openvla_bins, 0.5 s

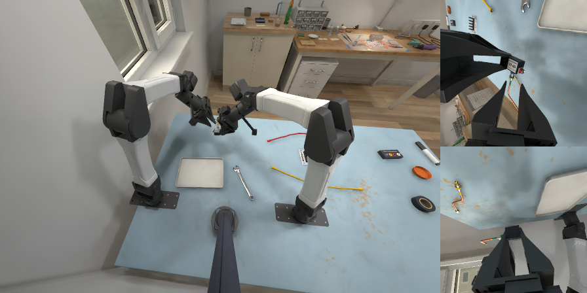R 14 -70 689, -70 39 59, -2 82 -57, 24. L -39 -108 690, 67 43 60, -74 38 55, 27. Camera 635, 0 -58 -82

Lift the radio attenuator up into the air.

128 128 127 129 126 126 48 133 130 129 128 128 129 93
